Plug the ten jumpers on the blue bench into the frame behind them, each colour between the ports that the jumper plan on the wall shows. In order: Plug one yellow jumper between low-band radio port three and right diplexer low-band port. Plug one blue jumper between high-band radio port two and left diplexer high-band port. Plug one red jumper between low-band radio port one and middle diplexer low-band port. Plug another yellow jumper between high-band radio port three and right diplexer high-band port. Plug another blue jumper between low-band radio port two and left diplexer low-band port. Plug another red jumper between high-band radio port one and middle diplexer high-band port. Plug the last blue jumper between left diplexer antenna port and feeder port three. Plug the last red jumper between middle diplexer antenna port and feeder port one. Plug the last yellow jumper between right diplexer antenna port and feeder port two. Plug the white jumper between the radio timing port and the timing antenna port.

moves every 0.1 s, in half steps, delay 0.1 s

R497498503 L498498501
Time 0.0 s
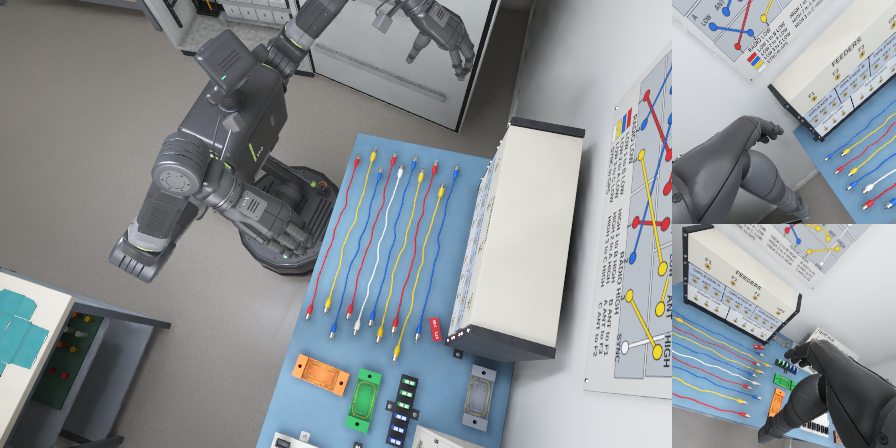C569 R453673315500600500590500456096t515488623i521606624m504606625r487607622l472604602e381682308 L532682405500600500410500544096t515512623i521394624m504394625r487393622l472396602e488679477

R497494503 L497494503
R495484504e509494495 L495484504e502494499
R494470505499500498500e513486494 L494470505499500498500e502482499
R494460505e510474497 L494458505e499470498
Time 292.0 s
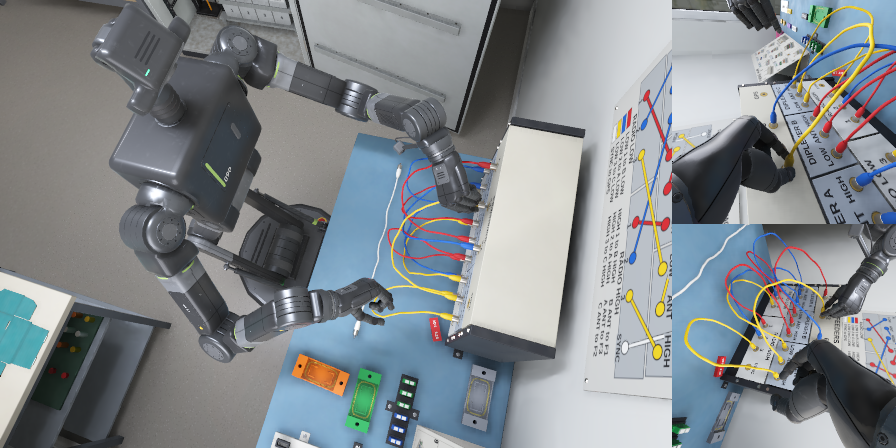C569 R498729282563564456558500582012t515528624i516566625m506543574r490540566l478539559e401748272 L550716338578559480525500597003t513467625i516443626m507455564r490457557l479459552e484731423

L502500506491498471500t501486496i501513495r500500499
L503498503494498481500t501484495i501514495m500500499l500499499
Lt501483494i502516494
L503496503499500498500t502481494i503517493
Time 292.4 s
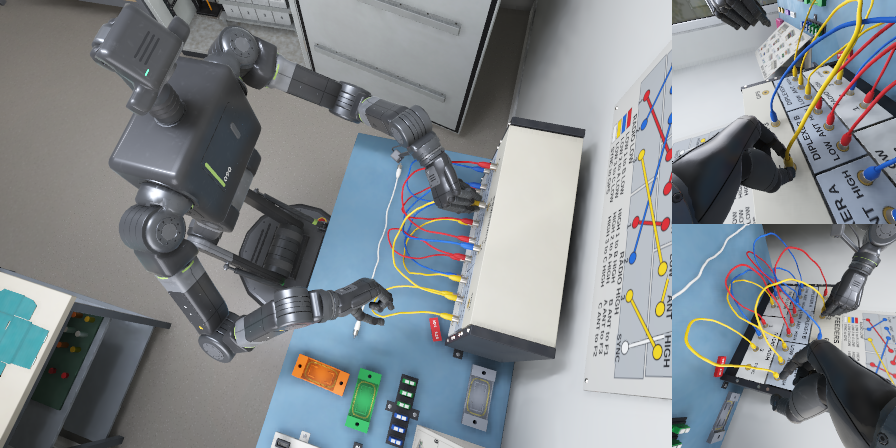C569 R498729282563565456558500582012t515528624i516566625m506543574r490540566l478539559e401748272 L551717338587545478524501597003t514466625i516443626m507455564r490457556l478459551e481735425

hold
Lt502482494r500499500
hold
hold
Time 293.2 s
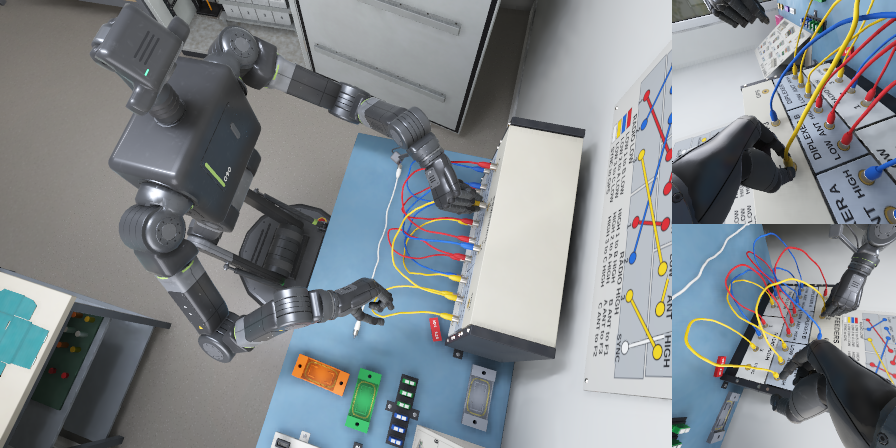C569 R498729282563564456558500582012t515528624i516566625m506543574r490540566l478539559e401748272 L551716338587544480522501598002t513466625i516444625m507455563r490457556l478458551e481736424

L521498502l501500500
L524498503t505463482
L526500502
L524500503
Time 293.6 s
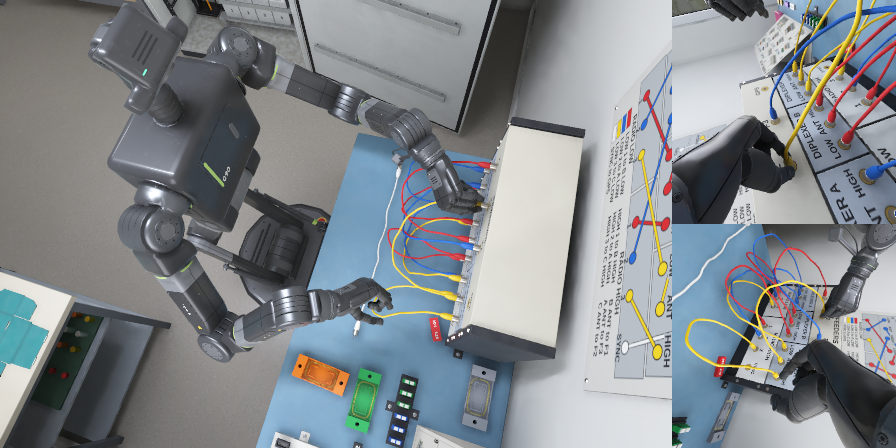C569 R498729282563564456558500582012t515528624i516566625m506543574r490540566l478539559e401748272 L552717338587545480521501598001t513465625i517444625m507455563r490457556l478458551e481735423

L522498504t506463481
hold
hold
L516498503
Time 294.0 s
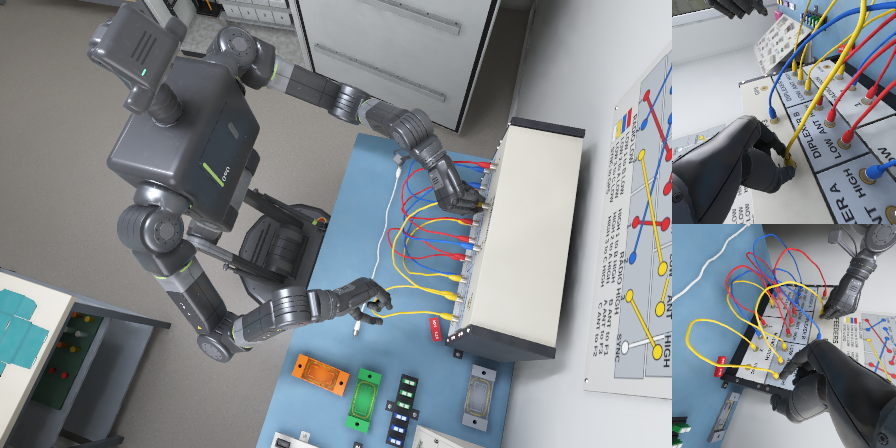C569 R497729282563564456558500582012t515528624i516566625m506543574r490540566l478539559e401748272 L553717338587545480521501598001t513465624i517444625m507455563r490457556l478458551e482735423

L510498505t504471488i504527487
L504498505t501490497i501510497
L497498505t500501500i500499500
L497496505t500501500
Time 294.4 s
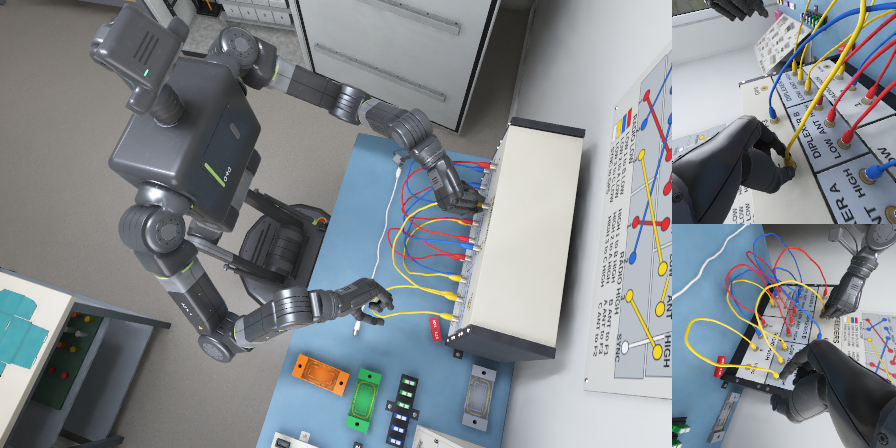C569 R498729281563565456558500582012t515528624i516566625m506543574r490540566l478539559e401748272 L552717338588544481521501598003t513467625i517442626m507455563r490457556l478458551e481735424

L495494506500500500500t500501500i500499500
L484484509502502506500t501502500i500499500
L471472513504504511500i500499499e510490497
L456460520505504515500t501505500i499495499m500502503r500502503l500502502
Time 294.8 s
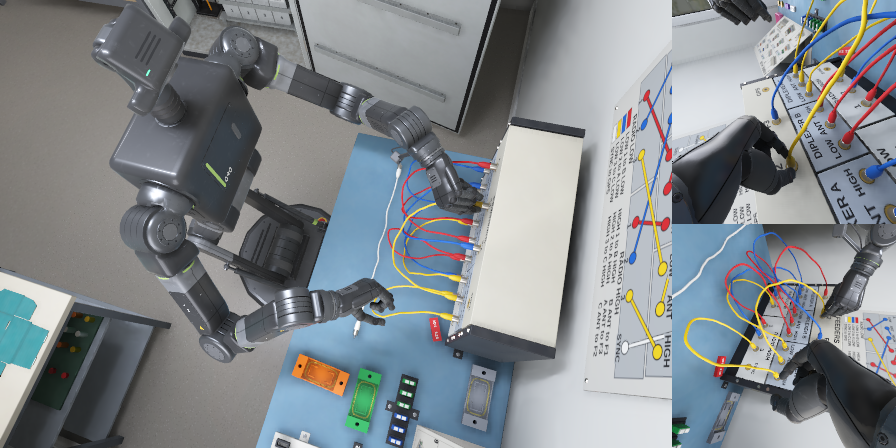C569 R499729281562565456558500582012t515528624i516566625m506543574r490540566l478539559e401748272 L550715339586547480522501598006t513468625i517440626m507455563r490457556l478458551e482735424

L446460528505502517500t501503500m500502507r500501503l500501502
L450480541502490514500m499502507r500502506l500502505
Rt500501500i500499500 L459508555501476510500i499499500m499500504r500501504l500501504
R497500503498502501500t500504499i500496499m500500499 L465530563500466506500m500500502r500500504
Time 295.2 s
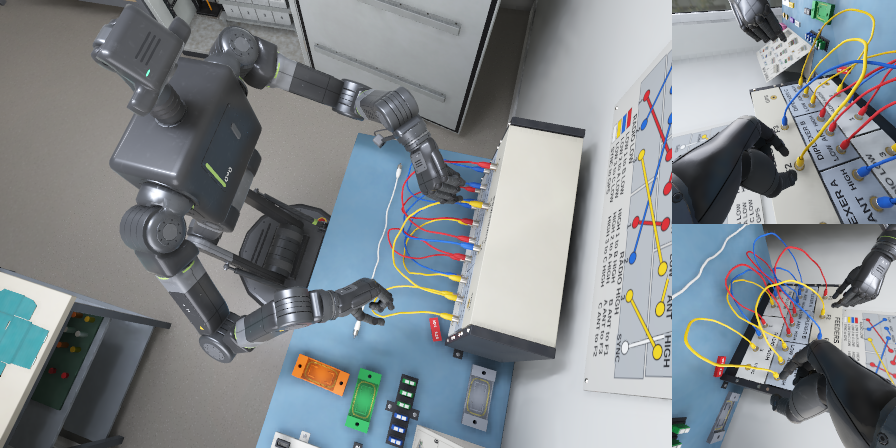C569 R498729282563565456558500582012t515528624i516566625m506543574r490540566l478539559e401748272 L539711347581556487516501599010t514472625i516435625m506457570r490459562l478460556e482735427

R494502502500506500500t500501500i500499500m500501500e500508513 L470540566499462503500m500500502r500500502l501500502
R487510500500516500500t500503499i500496499 L471546566498462501500m500500502r500500502
R480516498500526500500t501508498i501492498m500500497r500500497l501500498 L472544565498462501500m500500502l500500502
R474522498500534500500t500501500i500499500m500499500r500501500l501500500 L472544565499460503500m500499502r500501502l500500502
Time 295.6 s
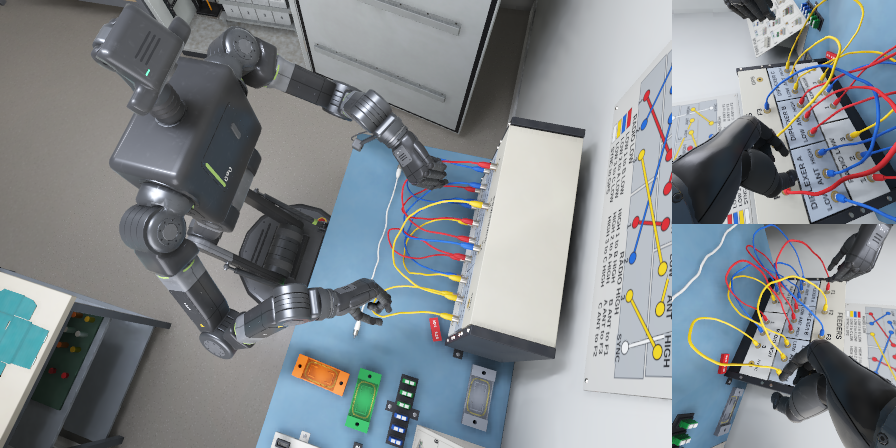C569 R496731281557565450566500575005t516533623i516560624m506544573r490540565l479539559e400750276 L534720361581558508488502599011t514472625i515435625m506458572r490459565l479461558e473744433

R471524494500538500500t500504499i500497499m500500499r500500499l500500499 L472544565499460503500t501499500e450540514
R470526493498538501500t499495502i499506502m500500502r500500501l500500502 L472544565500460500500
R470526493498540501500r500500501 L474544565500460500500m500500501
R470526493499540498500r500500501 L474546565501460502500
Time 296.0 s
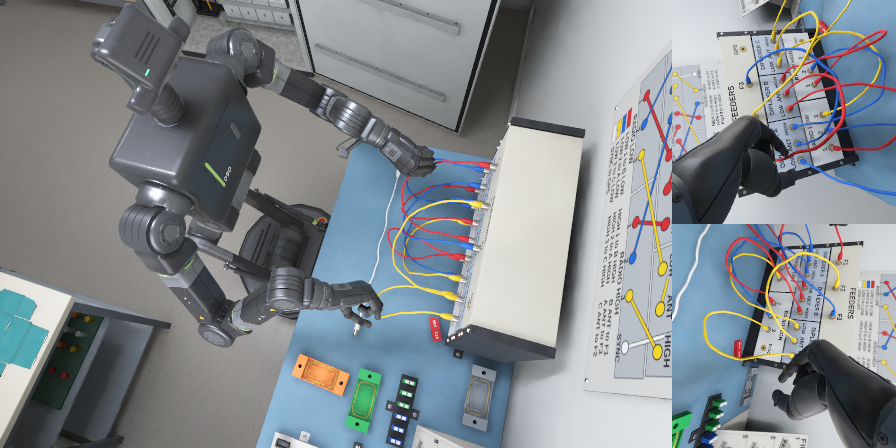C569 R490736279543565437582500557006t515532624i516562625m506543574r490540565l479539559e396754281 L528729374576558528464503593010t515471625i515435625m506457574r490460566l478461560e465750436

R471526494500540500500 L474546565499462503500
R472528492498540501500t500499500e491524551 L475544567498460501500
R472528492498540501500e493522552 L477544566498460501500
R472528490500540500500 L477546566501460502500
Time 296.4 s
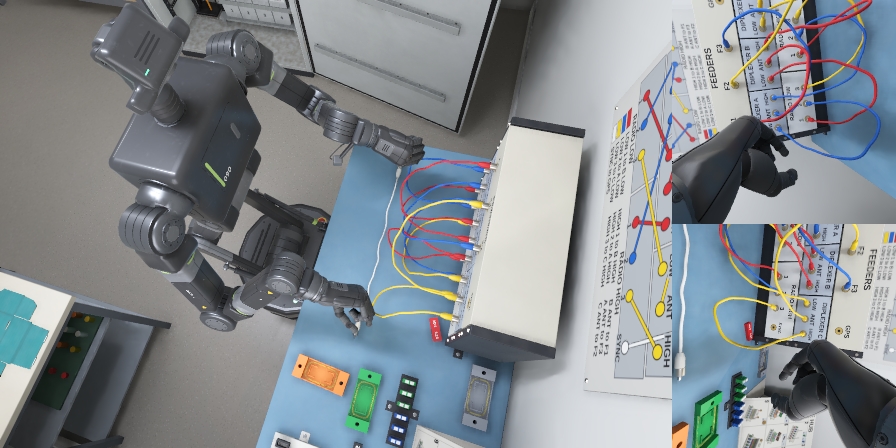C569 R483743276521564426596500528010t515529624i515564626m506543574r490540566l479539560e393761294 L522740391563560549436504577010t515471625i515435625m507457574r490460566l478461560e452757441

R474528489500538500500 L476546564501460502500
R476530491498538501500e495508531 L478548557499462503500
R479538494498540501500e495504512 L482554548499462503500
R487556500500540500500e496502508 L487562525499462503500
